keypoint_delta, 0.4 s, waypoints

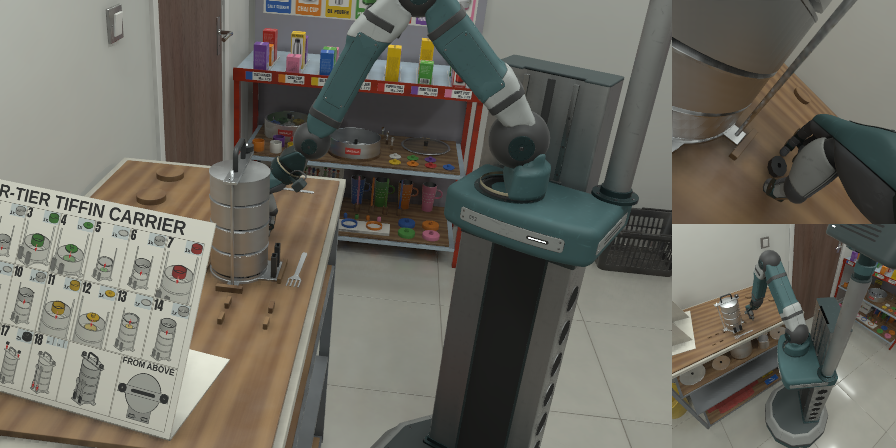R -132 692 1343, 0 100 0, -99 0 13, 24, tips 15 20 124, 15 75 125, 6 44 74. Base. Camera 1620, 3 45 90, 100 -6 0

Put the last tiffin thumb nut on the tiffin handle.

R500500500492500501508500499t500506500i500493500m500500500 B500500500
